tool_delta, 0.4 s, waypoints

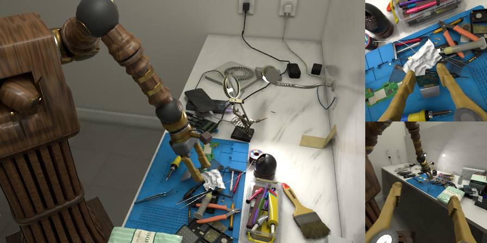R -417 523 485, 85 11 51, 47 27 -84, 100. L 41 690 714, 42 89 -20, -37 -3 -93, 46. Camera 1499, -1 58 81, 100 2 0

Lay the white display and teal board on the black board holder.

R500500500500500500500 L498453422498499507490
